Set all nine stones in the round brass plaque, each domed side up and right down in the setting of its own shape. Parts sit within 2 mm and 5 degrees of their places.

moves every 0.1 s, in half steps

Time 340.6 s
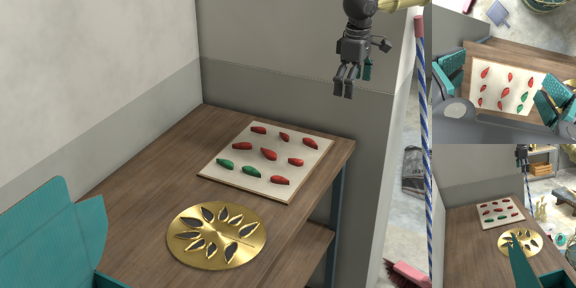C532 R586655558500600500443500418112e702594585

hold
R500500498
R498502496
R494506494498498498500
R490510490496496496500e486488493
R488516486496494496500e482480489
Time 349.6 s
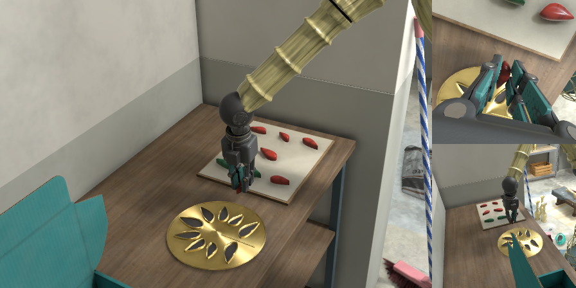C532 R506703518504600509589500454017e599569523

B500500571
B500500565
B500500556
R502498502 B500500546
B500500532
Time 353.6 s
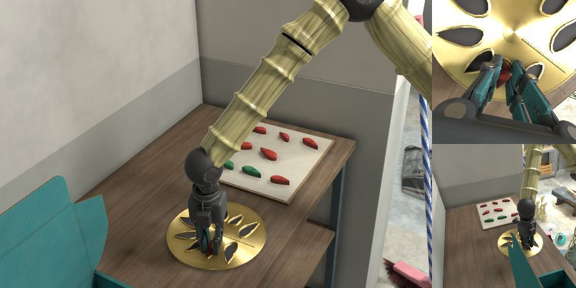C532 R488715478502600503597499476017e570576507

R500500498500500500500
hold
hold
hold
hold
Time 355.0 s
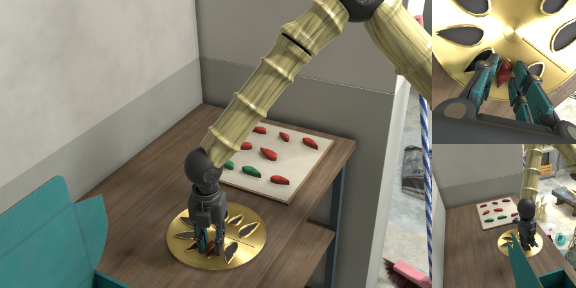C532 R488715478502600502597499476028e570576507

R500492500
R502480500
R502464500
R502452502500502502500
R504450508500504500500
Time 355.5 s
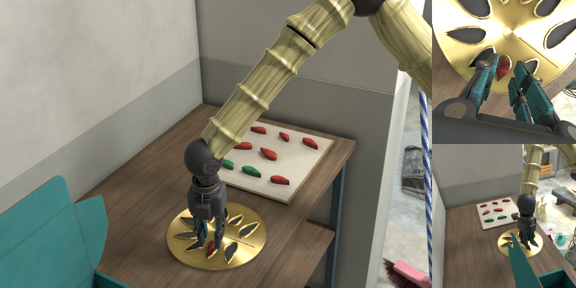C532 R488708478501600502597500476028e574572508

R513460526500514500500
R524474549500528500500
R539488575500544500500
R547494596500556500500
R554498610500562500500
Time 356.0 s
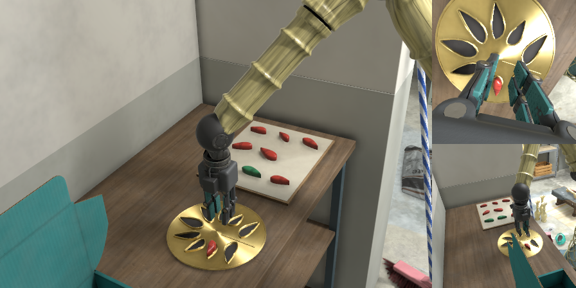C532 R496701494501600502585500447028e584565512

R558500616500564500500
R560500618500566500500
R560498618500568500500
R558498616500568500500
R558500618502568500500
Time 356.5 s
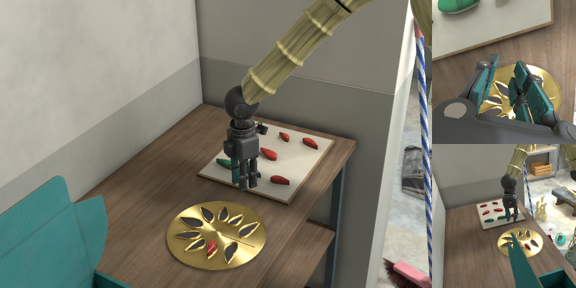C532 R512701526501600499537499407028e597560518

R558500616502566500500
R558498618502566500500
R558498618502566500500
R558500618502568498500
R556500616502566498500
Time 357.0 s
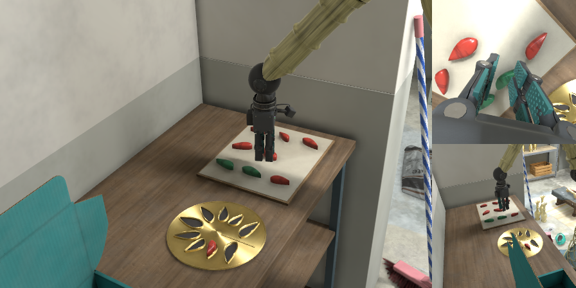C532 R528702558500600499474499403028e604558522

R556498616502566500500
R558498618502566500500
R558500618502566500500
R554502606502560500500
R545502592504552500500
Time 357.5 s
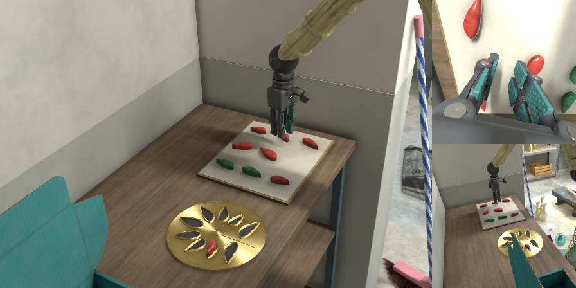C532 R543702588499600499424499435028e605560529

R534502567504540498500
R519504541502524498500
R509504520502512500500
hold
hold
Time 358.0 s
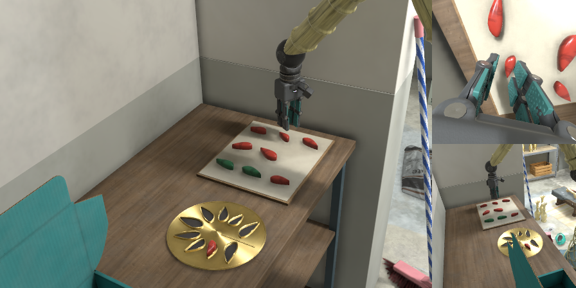C532 R549703599500600500412500453028e603562531

hold
hold
hold
R498502496500498500507
R494504494
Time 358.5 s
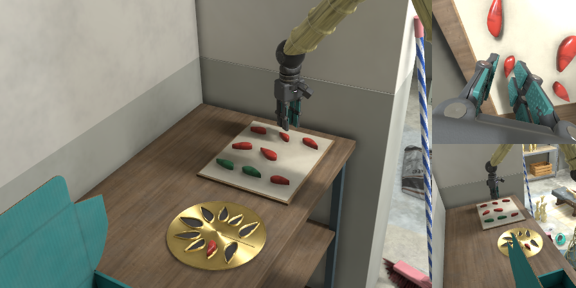C532 R548703599500600500412500452032e603562531

R492512492
R492520490
R494528492498498500500
R496530494
R498528498
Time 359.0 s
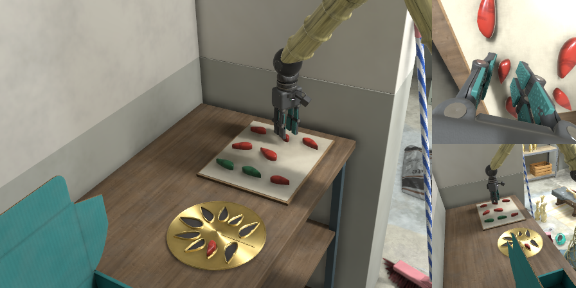C532 R547710597500600499413500451035e600564533

R500524498
R502514498
R502506498
hold
hold
hold
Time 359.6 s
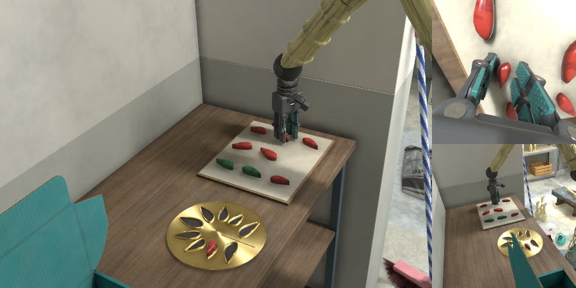C532 R547713597500600499413499451035e599566535

R500500500
hold
hold
R500498500
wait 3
R502500500500500500475
hold
hold
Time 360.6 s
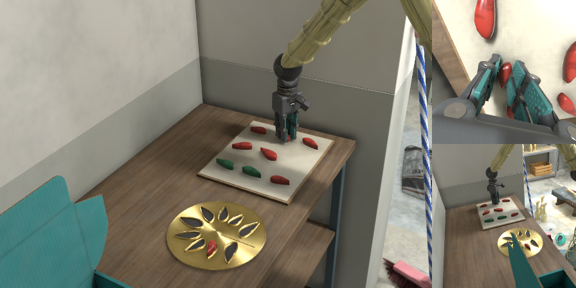C532 R547713597500600499413499452018e599566535

R500498498
hold
hold
R500496500
R500492500
R500482498
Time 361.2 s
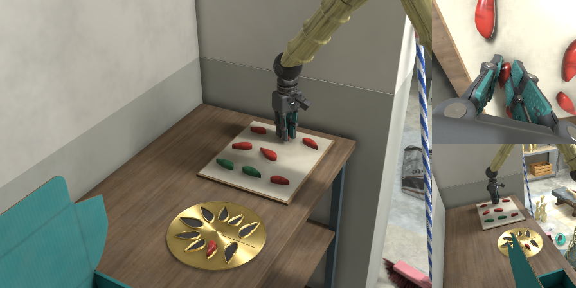C532 R547712597500600499413499452018e599566535

R500472498
R496464488500504498500
R489462474500510498500
R476468449500520500500
R465478419498532500500
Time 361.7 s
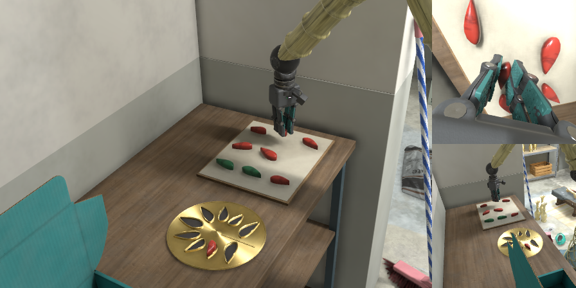C532 R543703589500600499408500462018e599562526

R454488398496542498500
R448496384496548498500
R444500378496550500500
R444500376496552500500
R446500376494552500500
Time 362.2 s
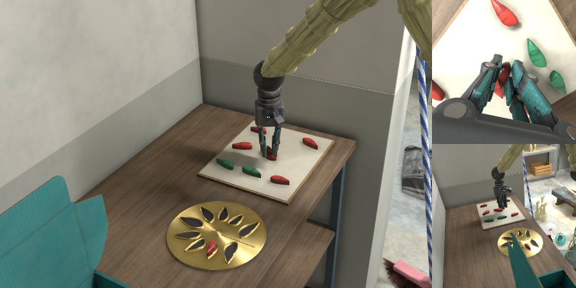C532 R529702558500600497400500507018e586561497

R443500374494552502500
R443500374494552502500
R444498376494550502500
R444500376496550502500
R444504378496552502500e495516406
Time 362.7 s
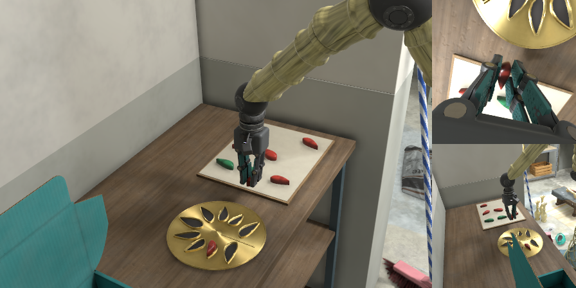C532 R513703524497600494415500553018e579565465

R448508384496548504500e508502452
R454512402496540504500e511496480
R465516427496532504500e506496498
R478520453496520502500e498500508
R489516476498510502500e496500508
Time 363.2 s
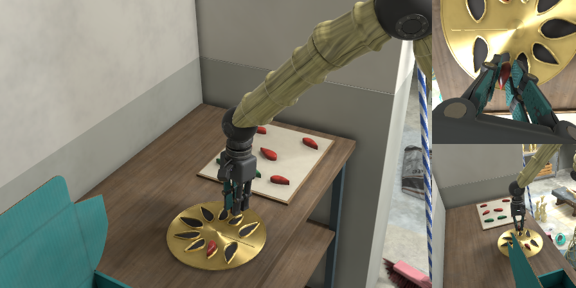C532 R504707503493600494434500575018e579567457

R496508492
R498502498
hold
hold
hold
R498506496498502500500
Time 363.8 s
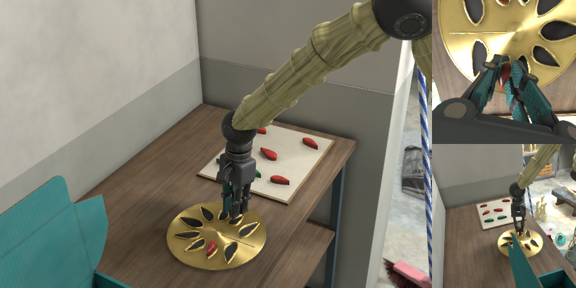C532 R503708503492600494435500576018e579567458

R496514490
R496518492
R498516498
R500512500
R502510502
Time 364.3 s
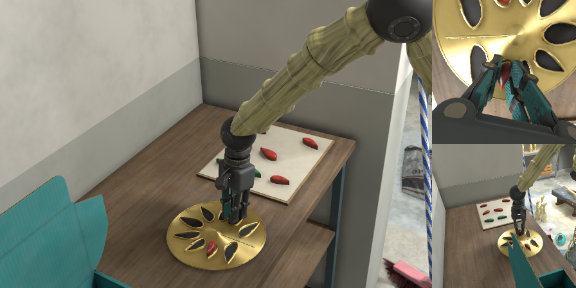C532 R503712502492599493436501576018e576568459

R502506502
R502502502
R500506498506500494500e494508488
R498510496510500488500e485518477
R498508496508500490500e489514480
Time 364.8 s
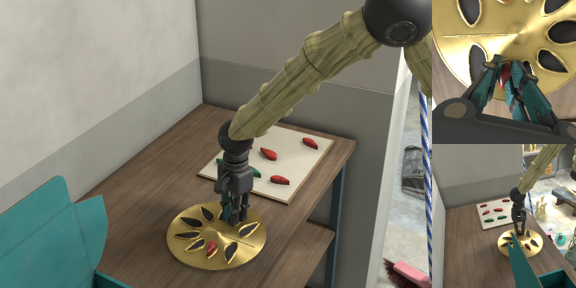C532 R503714502497600496436501576018e574571457

hold
hold
R502500500500500500510
hold
R500500500
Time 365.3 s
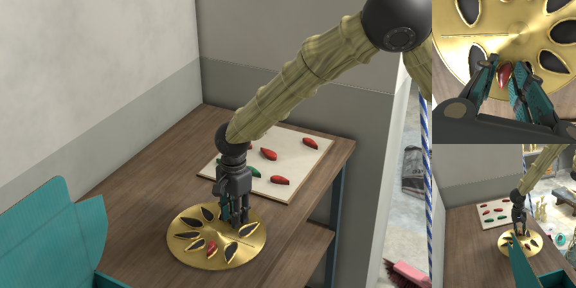C532 R503714502499600498436501576028e574571456

hold
hold
R500496500e504494508
R500488500e511488518
R500476500e517480521
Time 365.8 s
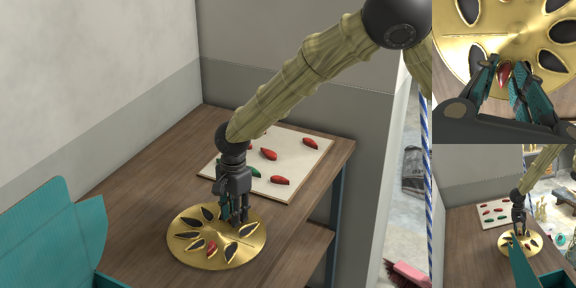C532 R502713502499600498436501577028e575570458

R500466500e522478511
R502462504500498500500
R506466512500492500500
R513474536500478500500
R526484561500464500500
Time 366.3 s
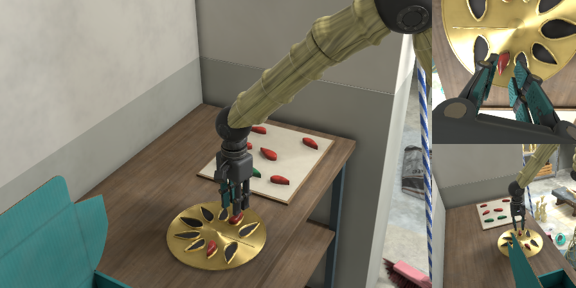C532 R504705506499600498430500571028e581565463

R537492587500448500500e519476589
R544496605502434500500e522480605
R546498614502428500500
R550500618502426498500
R550500620502426498500
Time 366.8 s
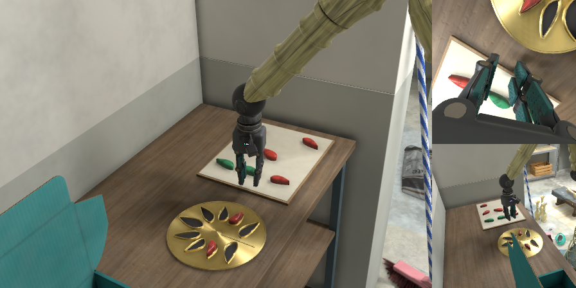C532 R516704533500600498402500519028e588559493

R550500618504426500500
R548498616504426500500
R548500614502428500500
R542502603502436500500
R537506587502448500500
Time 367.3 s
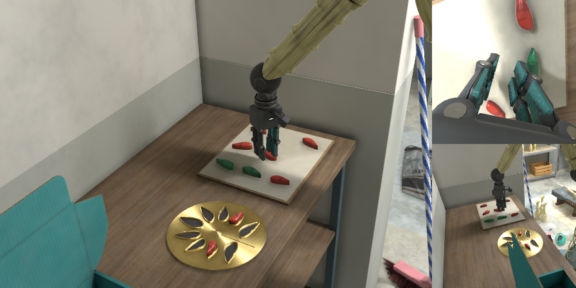C532 R529704564500600499411500454028e603560526

R524506557504464500500
R513506532504480500500e517508533
R504502512502492500500e509504518
hold
R500500500
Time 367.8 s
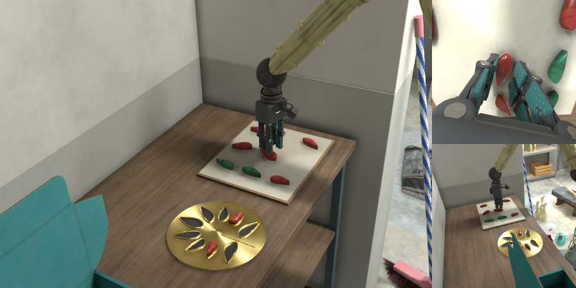C532 R532706573500600500421500438028e608562536

hold
hold
hold
R500506498500498500517
R500514498
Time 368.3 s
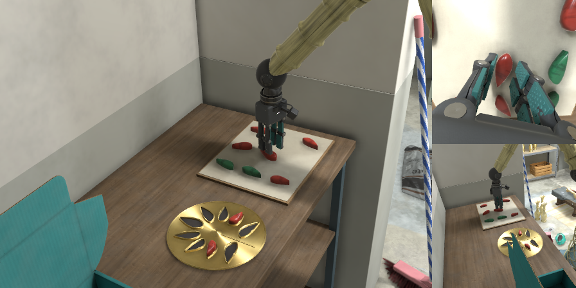C532 R532707573500600500422500438042e607562536

R500522498
R500526498
R502524498
R502516500
R500508500
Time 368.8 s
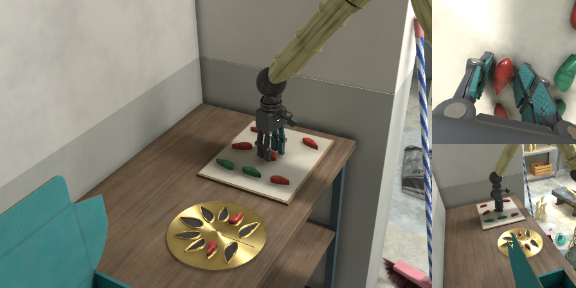C532 R533713573500600500422500438045e604565538

hold
hold
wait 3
R502498498
hold
R500498498
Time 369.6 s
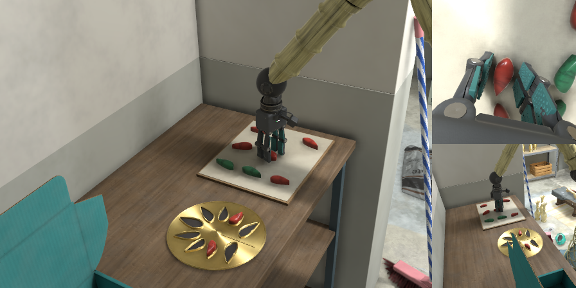C532 R533713572500600500422500438045e604565538

hold
hold
R500498500500500500474
hold
hold
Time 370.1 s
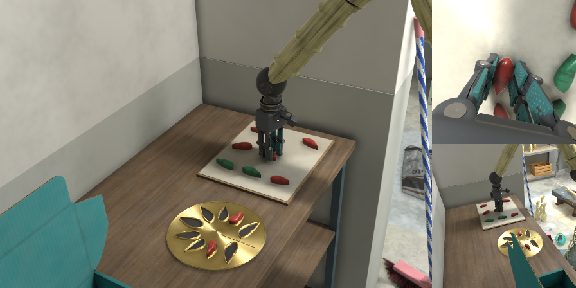C532 R532713573500600500422500438028e604565538

hold
hold
R502496498
R502488498
R500476498
R498466496
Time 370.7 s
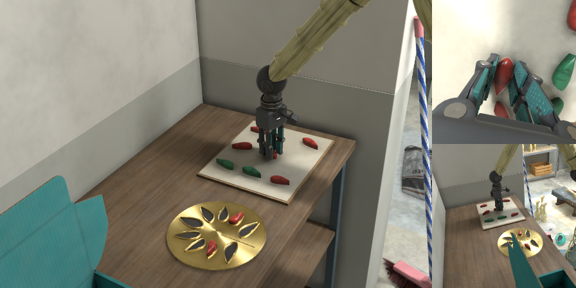C532 R533710572500600500422500438028e605563537

R487464484500498500500
R475464467500496500500
R456474442500492500500
R437484420498488498500
R422492403498486498500
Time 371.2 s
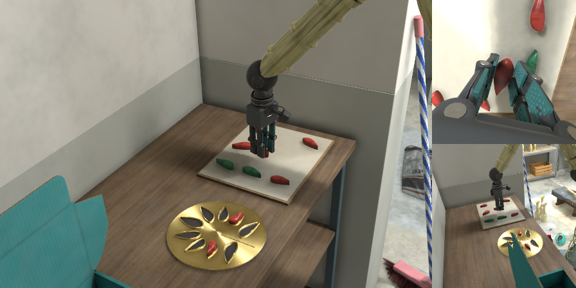C532 R523703561501600500426500433028e603561529

R414498393498486498500e447512462
R414500391498486498500e445516464
R414500391496484498500e443518460
R412500389496484500500e440522456
R412500389496484500500
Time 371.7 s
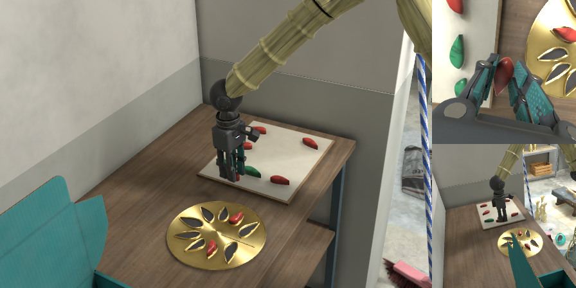C532 R500703532503600498436501423028e587565516

R414500389496484498500
R416504393498486498500
R425512405498488500500
R437518420498490500500
R458520447498492500500
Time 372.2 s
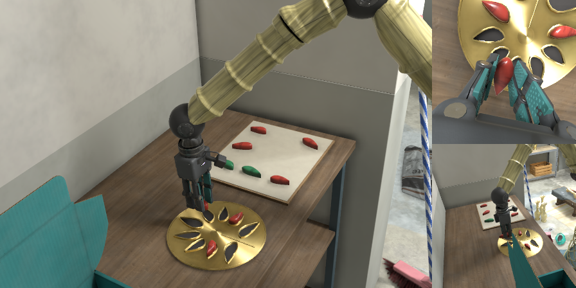C532 R479705505506600497446501416028e571574503

R477518471
R490512488498498502500
hold
hold
hold
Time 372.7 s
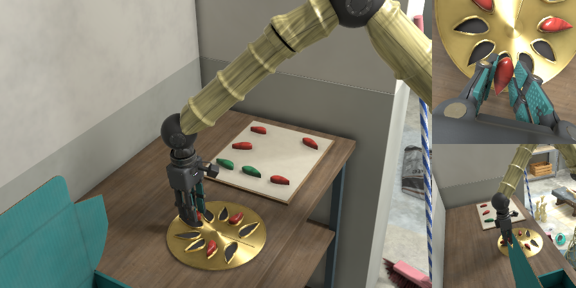C532 R475708501506600496448500415028e567577502

R504510502
R506520502498498500500
R504520502
R502514502
R500512500
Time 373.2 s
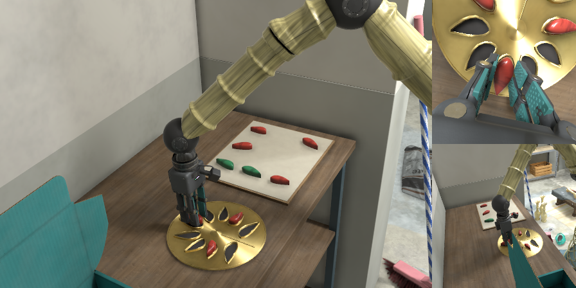C532 R476712502506600496449499414028e566578503

R500510498
R498506500
R498502502
R500504500502500506500
R502508498504500510500
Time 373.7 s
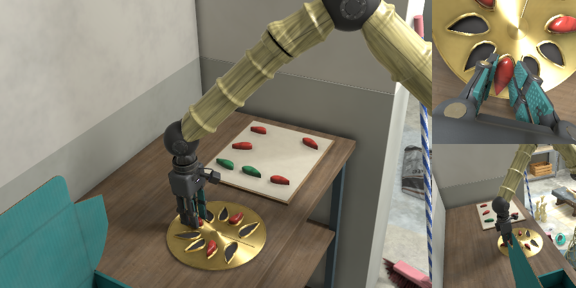C532 R476714502504600496449499414028e566578503

R502506498504500506500
hold
hold
R500500500
R500500500500500500500
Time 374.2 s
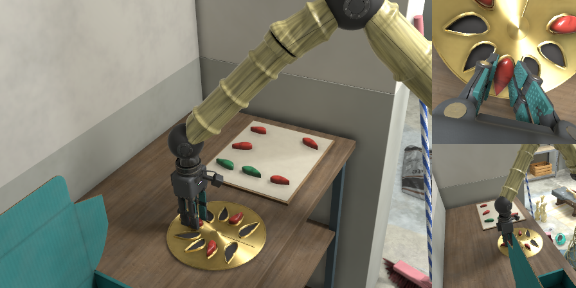C532 R476714502501600498449499414028e566577501

hold
hold
R500500500500500500510
hold
hold
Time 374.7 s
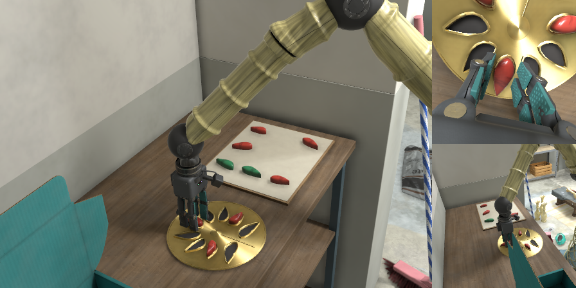C532 R476714502501600498449499414038e566577501

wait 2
R500496498
R500488498
R500474500
R502464502
R504460506
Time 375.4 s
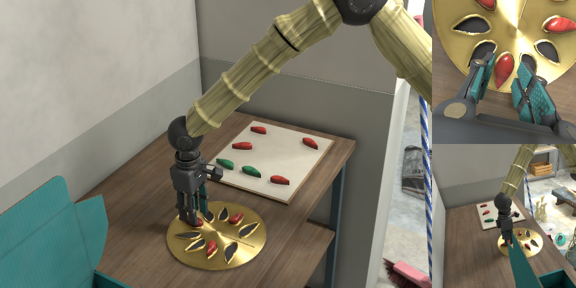C532 R476708502501600498449499414038e569575501

R509466518
R517478541
R528488569
R539494595500498500500
R548498610
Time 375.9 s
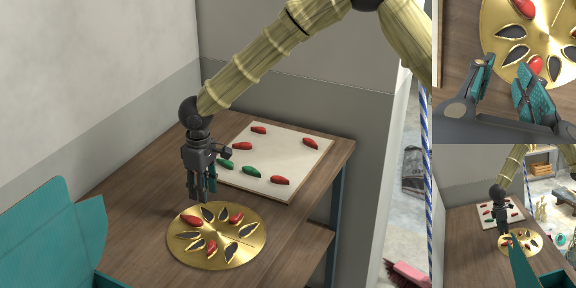C532 R484704519501600498450499414038e576571509

R550498618502498500500
R550500620502498500500e541496575
R550498618502498500500
R552500620502498500500
R550498618502498500500
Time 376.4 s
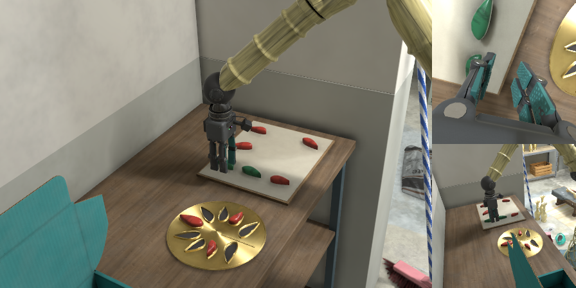C532 R498704552500600499451499413038e587570529

R550498618502498500500
R550498620502498500500
R552500620502496500500e544514566
R550498620e546518566
R550498618e542520563
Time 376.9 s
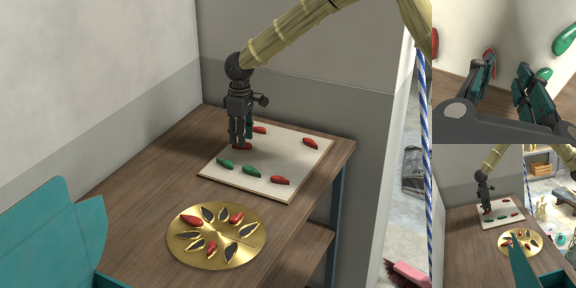C532 R512704585500600499453499412038e600573548

R550498618502498500500e540520559
R548500612e538522553
R544504599502498500500e530522545
R533506577e521518535
R520504549e511514524
